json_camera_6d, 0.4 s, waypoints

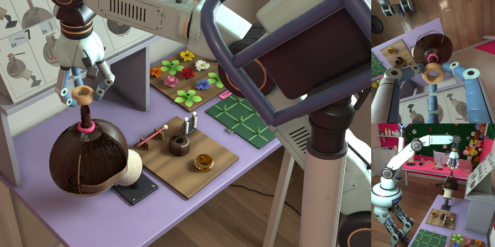R -209 -62 1185, -5 74 67, -99 -11 5, 41, tips 0 -28 146, 26 15 146, -24 13 146. Base. Camera 1158, 5 -73 -68
{"arm": {"position": [-0.209, -0.062, 1.185], "rotation": [-0.115, 0.664, -0.739, -0.992, -0.111, 0.055], "gripper": 0.041, "thumb": [0.000, -0.028, 0.146], "index": [0.026, 0.015, 0.146], "middle": [-0.024, 0.013, 0.146]}, "base": [0.000, 0.000, 0.000]}

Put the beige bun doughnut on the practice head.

{"arm": {"position": [-0.208, -0.047, 1.200], "rotation": [-0.114, 0.661, -0.741, -0.992, -0.112, 0.053], "gripper": 0.026, "thumb": [0.000, -0.024, 0.145], "index": [0.020, 0.010, 0.144], "middle": [-0.017, 0.010, 0.144]}, "base": [0.000, 0.000, 0.000]}
